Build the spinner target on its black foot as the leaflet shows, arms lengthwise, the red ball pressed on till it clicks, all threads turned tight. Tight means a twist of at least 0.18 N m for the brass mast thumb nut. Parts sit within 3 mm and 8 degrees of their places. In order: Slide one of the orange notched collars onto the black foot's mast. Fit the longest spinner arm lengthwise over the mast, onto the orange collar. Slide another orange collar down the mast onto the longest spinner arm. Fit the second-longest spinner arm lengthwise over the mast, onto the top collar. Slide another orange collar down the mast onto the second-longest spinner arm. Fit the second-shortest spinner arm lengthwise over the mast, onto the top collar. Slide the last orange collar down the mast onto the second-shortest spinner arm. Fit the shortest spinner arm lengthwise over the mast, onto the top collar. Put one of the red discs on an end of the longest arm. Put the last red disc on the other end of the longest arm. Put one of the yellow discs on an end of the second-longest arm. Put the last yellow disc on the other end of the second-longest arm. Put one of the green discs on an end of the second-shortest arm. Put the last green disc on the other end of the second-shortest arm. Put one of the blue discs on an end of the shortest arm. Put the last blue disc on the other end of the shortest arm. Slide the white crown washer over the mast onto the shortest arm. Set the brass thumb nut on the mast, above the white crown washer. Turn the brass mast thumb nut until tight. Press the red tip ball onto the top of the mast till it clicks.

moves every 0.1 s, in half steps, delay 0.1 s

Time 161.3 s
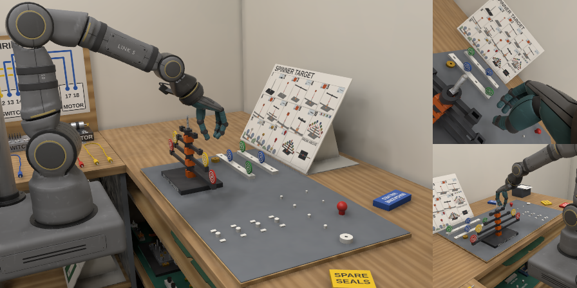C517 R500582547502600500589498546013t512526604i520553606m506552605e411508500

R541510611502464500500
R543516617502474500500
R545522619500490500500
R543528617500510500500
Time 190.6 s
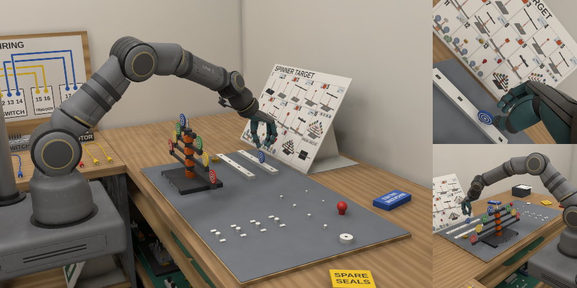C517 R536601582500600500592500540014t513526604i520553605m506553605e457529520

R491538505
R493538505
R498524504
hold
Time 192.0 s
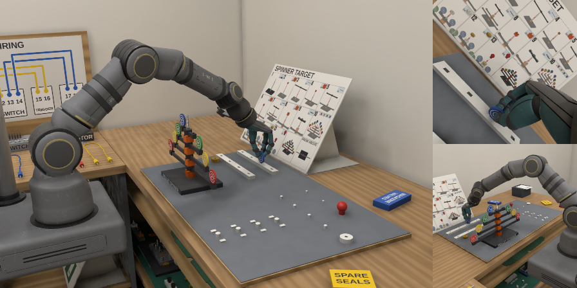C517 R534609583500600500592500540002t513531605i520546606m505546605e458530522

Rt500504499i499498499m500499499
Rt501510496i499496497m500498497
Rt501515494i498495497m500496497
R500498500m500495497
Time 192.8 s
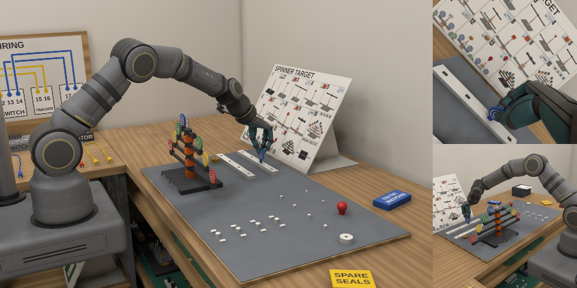C517 R534605583500600500592500540000t513533604i520545605m505545605e457530522

R474432479
R453430463
R435434447
R421438440
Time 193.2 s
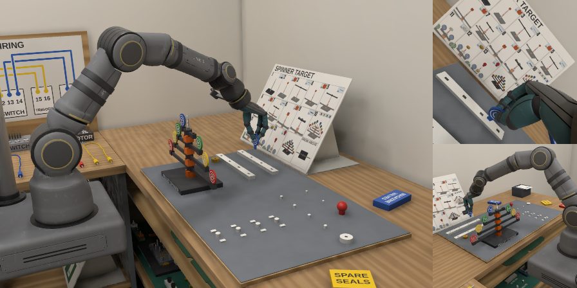C517 R529593579500600500592500540000t513533604i520544605m505545605e452523517

R416442435498502502500
R416442435
R416442435498502504500
R416444435
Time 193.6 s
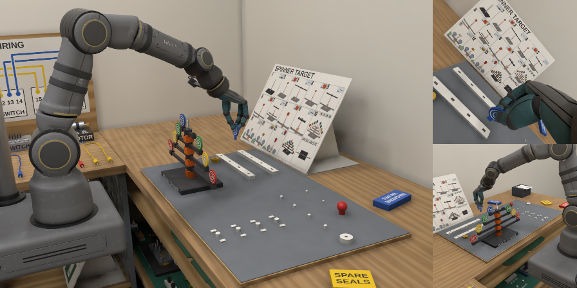C517 R513582568500600500592500539000t513533604i520544605m505545605e435512508

R414444433
R414448433498502504500
R418452436
R425462440
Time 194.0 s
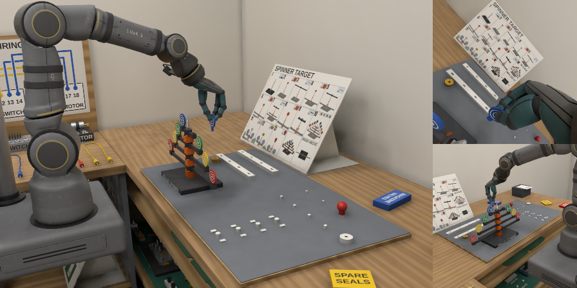C517 R498572556499600500592501538000t513533604i520544605m505545605e414507501

R442484454
R463502470
R483510486
R495506493
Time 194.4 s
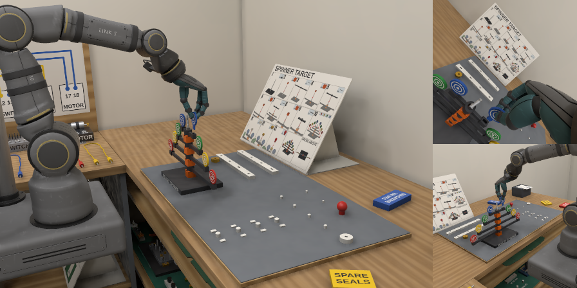C517 R488570548499600499592501538000t513533604i520544605m505545605e399509497

hold
hold
hold
R500504502501502494500
R498506504501502488500
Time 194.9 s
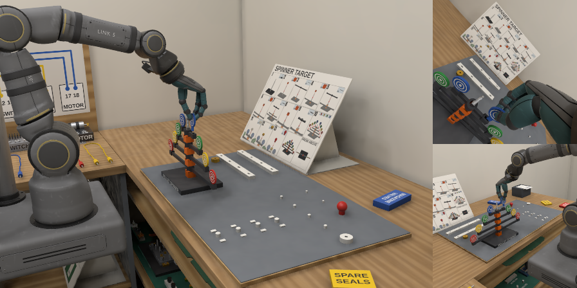C517 R487570548498600499592502538000t513533604i520544605m505545605e398509497

R498510502
R500510502501500494500
R502512498
R502512500
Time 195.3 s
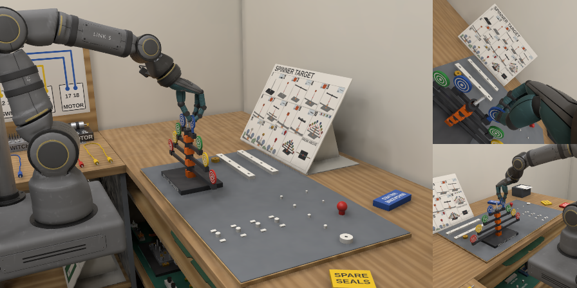C517 R487571548504600500593497537000t513533604i520544605m505545605e396510497

R502510500500498500500
R504510500500496500500
R504508500
R504508498500496500500
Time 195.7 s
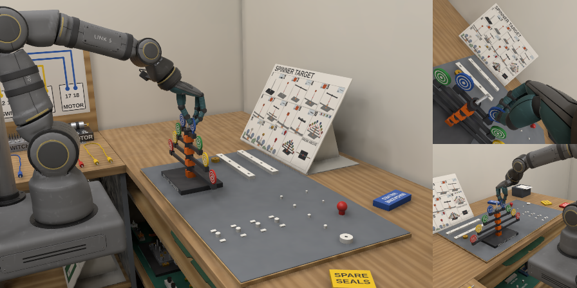C517 R487573549504600500592496538000t513533604i520544605m505545605e397510497

hold
hold
hold
Rt502509497i499495499m500495498
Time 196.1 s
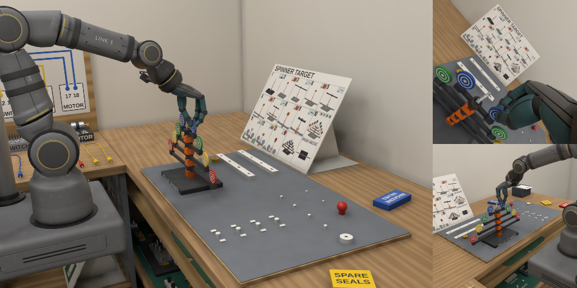C517 R487575548504600500592496540000t513533604i520544605m505545605e397510497

Rt500503499i500498499m500498499
Rt500499500i500500499m500501500
Rt500499500i500501500
Rt500499500i500502500m500502500
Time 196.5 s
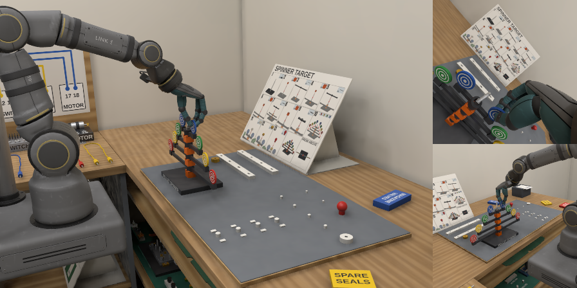C517 R487574549504600500592496540002t513531604i520545605m505546605e397510496

Rt500498500i500503500m500503500
Rt500494500i500507500m500507500
Rt500488500i500512500m500512500
Rt500486500i500514500m500514500
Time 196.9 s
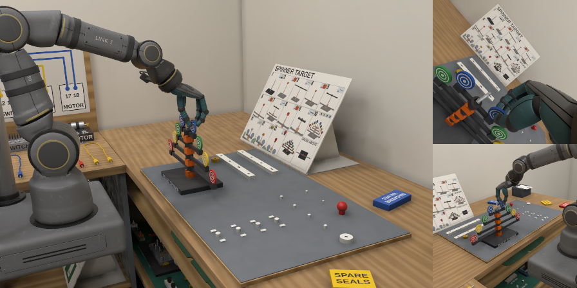C517 R487574549504600500592496540010t513527604i520550605m505551605e397510496

Rt500490500i500511500
hold
hold
Rm500501500
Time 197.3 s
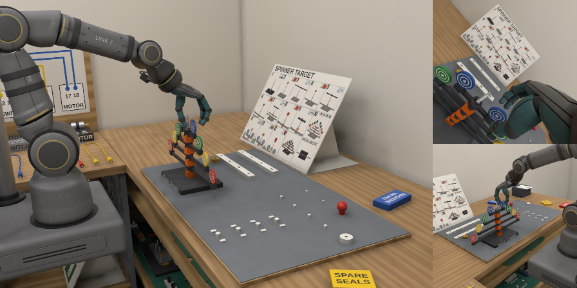C517 R487574549504600500592496540034t513516604i520563605m506563605e397510496

hold
R502496500
R500482500
R504464496
R518454482500504502500
R536454461500510502500
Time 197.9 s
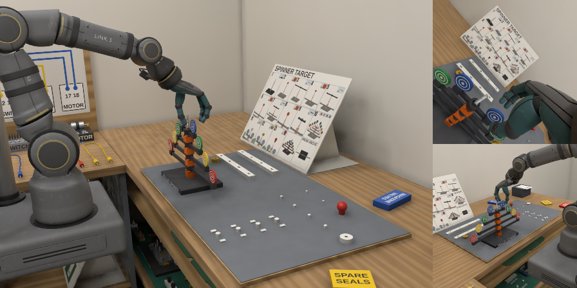C517 R487572548505600500592496540035t513515604i520563605m506563605e397510496

R558472437500516502500
R574492421500520500500
R583512412500522500500
R585522410502524500500
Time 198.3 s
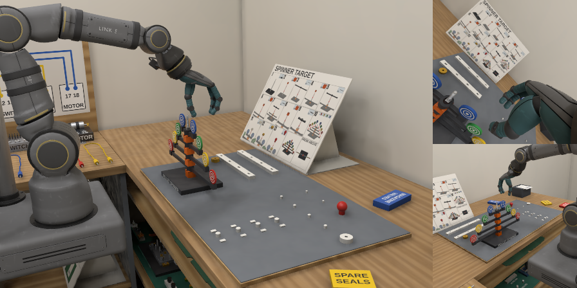C517 R496566539503600499595497532035t513515604i520563605m506563605e400509497

R583530410502524502500
R581536412500524500500
R581542413500524500500
R581544413500524500500
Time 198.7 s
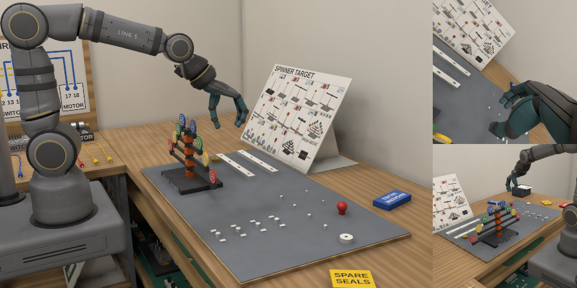C517 R511571523502600500598498518035t513515604i520563605m506563605e410507498

R581546413500522500500
R579546413500522500500
R579546413500524500500
R579546415500524500500
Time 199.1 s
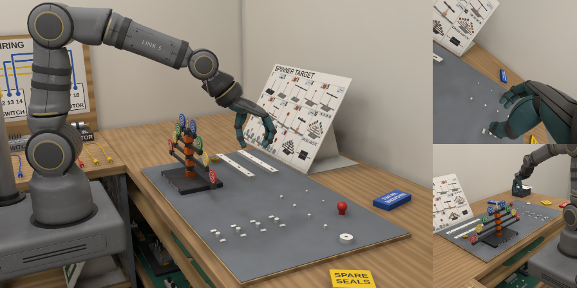C517 R525579507501600500600499503035t513515604i520563605m506563605e424508499

R581546415500524500500
R581546415500524500500
R581546415500524500500
R579548415500522498500
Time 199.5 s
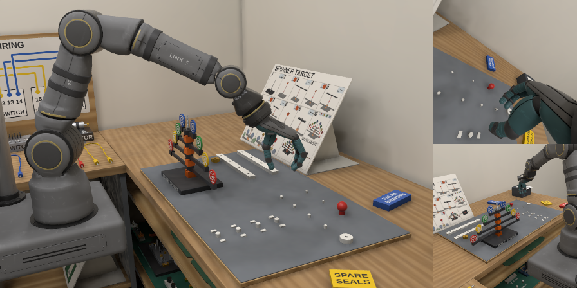C517 R540587491500600500599500488035t513515604i520563605m506563605e440513497

R579548415500522498500
R578546417500522498500e579562472
R576544421500522500500
R570544426500522500500
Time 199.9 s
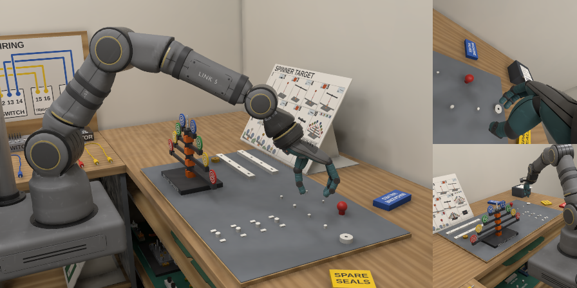C517 R554596476500600500597500474035t513515604i520563605m506563605e456522494

R552540445500516498500
R533534467500510498500
R515520485
R506510497
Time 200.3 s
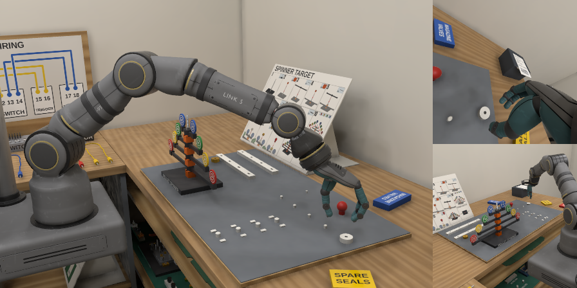C517 R564604465499600500593501464035t513515604i520563605m506563605e466534490

hold
hold
hold
hold
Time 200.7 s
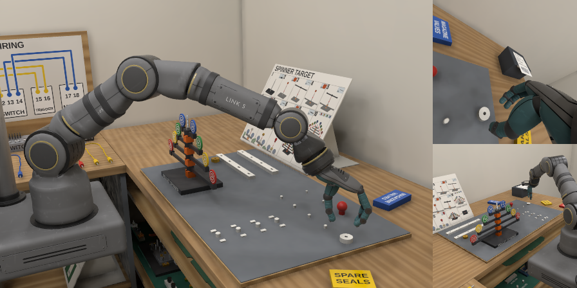C517 R565605464500600500593500464035t513515604i520563605m506563605e467535489

R500498500
hold
R498498500
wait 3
R498492500
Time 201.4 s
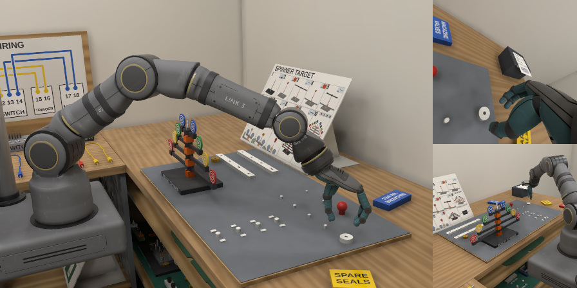C517 R564605464500600500593500464035t513515604i520563605m506563605e466535489

R496486498
R496494498
R496508498
hold
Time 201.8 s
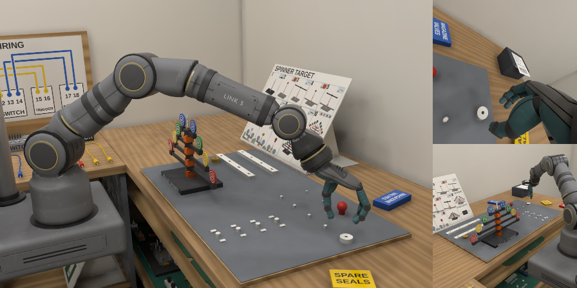C517 R564604464500600500593500464035t513515604i520563605m506563605e466534489

R500506500
hold
hold
hold
R500492500
